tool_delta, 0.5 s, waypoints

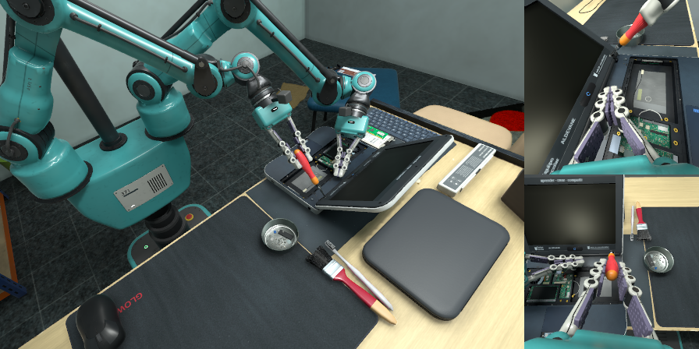R 43 482 517, 46 72 -52, -84 16 -52, 20. L 152 569 544, -34 57 -75, -91 0 42, 0. Camera 620, -8 71 70, 99 11 0

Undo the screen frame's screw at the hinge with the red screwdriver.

R502501502500500367480 L498500501500499500501
